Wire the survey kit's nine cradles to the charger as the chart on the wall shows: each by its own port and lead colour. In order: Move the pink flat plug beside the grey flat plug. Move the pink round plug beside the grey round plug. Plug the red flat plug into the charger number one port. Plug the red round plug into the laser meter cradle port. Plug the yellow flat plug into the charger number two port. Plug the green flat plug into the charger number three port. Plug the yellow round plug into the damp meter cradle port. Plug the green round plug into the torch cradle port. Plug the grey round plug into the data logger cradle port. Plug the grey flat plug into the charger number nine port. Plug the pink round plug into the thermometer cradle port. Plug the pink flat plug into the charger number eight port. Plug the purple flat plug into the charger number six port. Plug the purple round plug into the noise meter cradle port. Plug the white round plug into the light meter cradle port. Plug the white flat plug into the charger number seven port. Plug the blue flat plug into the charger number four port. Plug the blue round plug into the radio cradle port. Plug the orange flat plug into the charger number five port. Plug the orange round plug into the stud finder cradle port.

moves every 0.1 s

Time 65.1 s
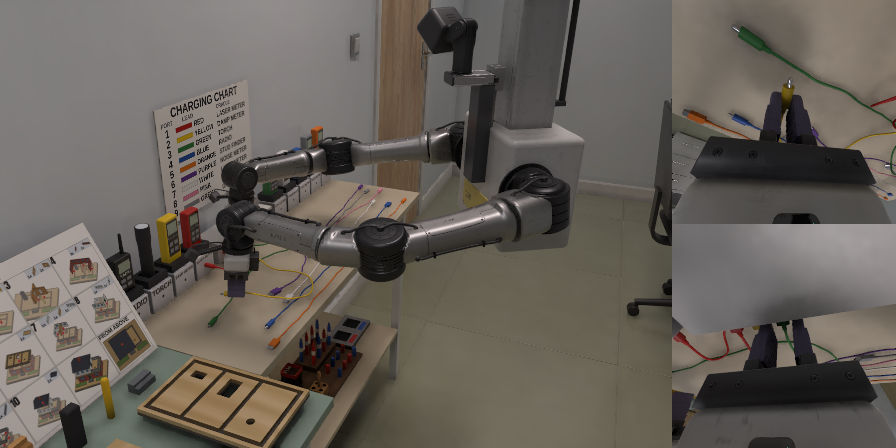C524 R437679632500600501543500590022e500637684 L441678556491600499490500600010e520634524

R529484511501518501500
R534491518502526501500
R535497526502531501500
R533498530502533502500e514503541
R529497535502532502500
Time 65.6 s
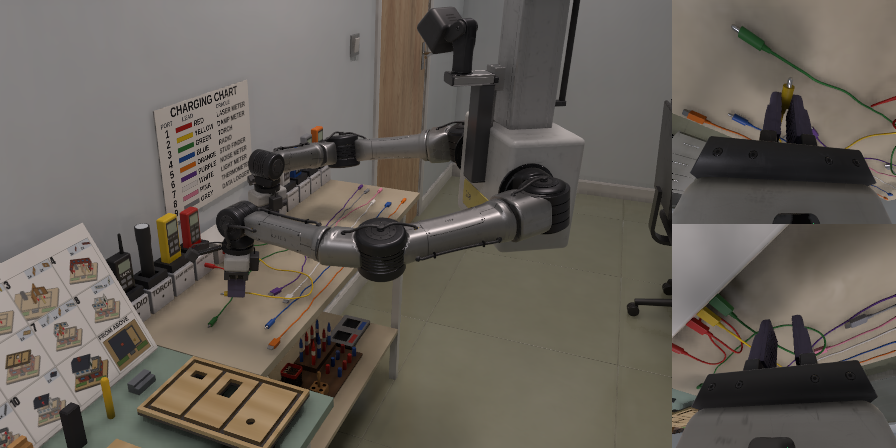C524 R454674642497600505579499561022e506638703 L441678556491600499490500600010e520634524

R525497539502530501500
R519498536502524500500
R513499526502517500500
R507499514501509500500
R502500505
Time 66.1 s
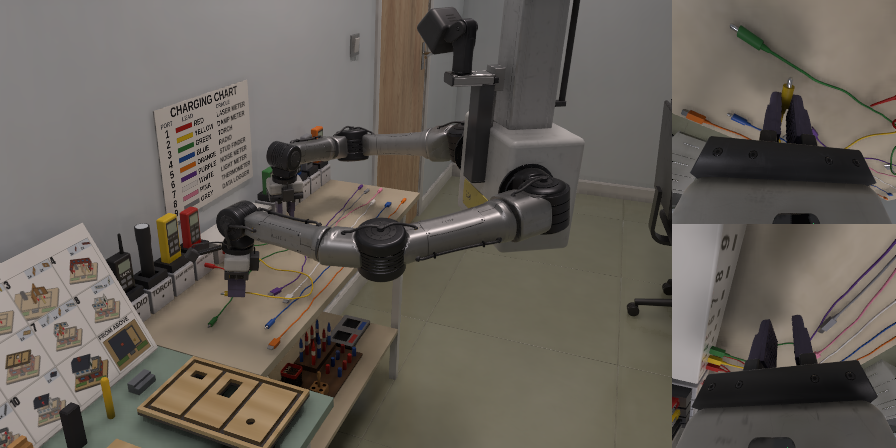C524 R463673657498600509596500527022e513639718 L441678556491600499491500600010e520634524

R500500501500501500500
hold
hold
L501500499
L501500498500499500500 B500500499
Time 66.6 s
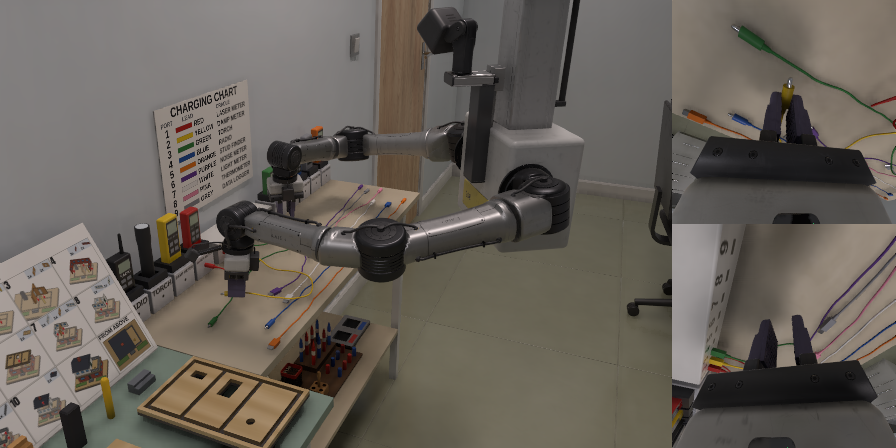C524 R463673658498600509596500526022e513639718 L441678556491600499490500600010e520634524

L501500496 B500500497
L502500495 B500500496
L503500494500499500500 B500500494
L503500492500498500500 B500500493
L503500490 B500500492
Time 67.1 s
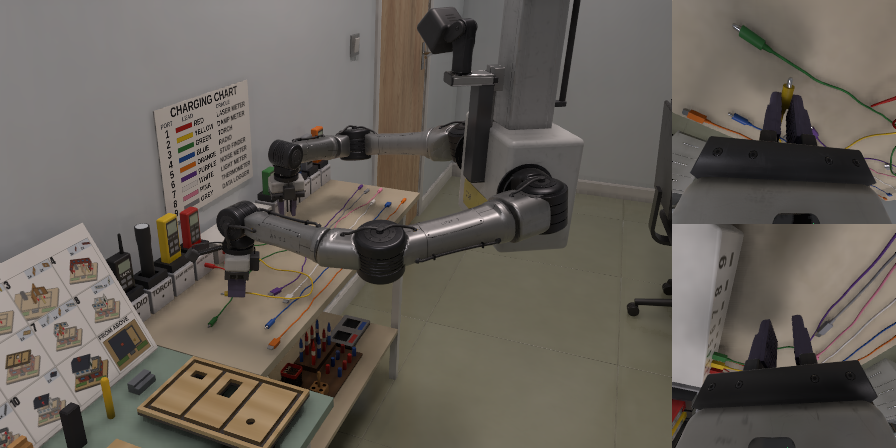C524 R464673661498600509597500525022e515639720 L441678556491600499490500599010e520635523

L504500489500498500500 B500500491
L504500488500498500500 B500500489
L505500486500498500500 B500500488
L506500485500497500500 B500500487
L506501483500497500500 B500500486
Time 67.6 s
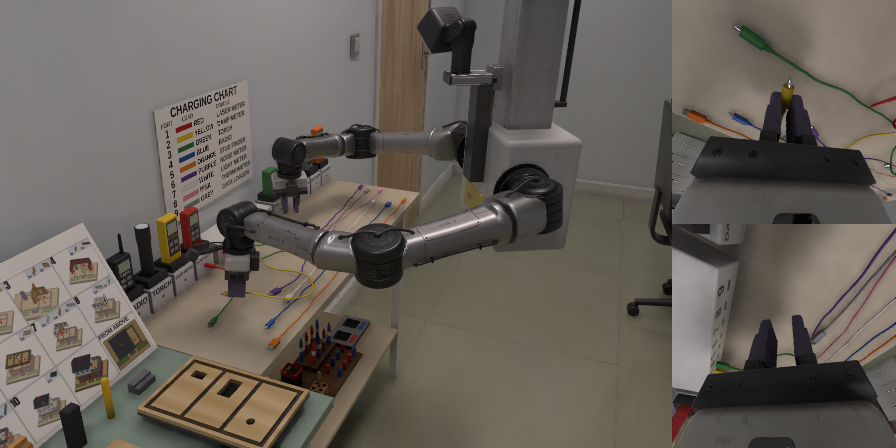C524 R466673667498600509598500520022e519639723 L441678556491600499490500599010e519636520

L506500482500497500500 B500500485
L507500481500497500500 B500500484
L507500480500496500500 B500500483
L508500479500496499500 B500500481
L508500477500496499500e509497481 B500500480
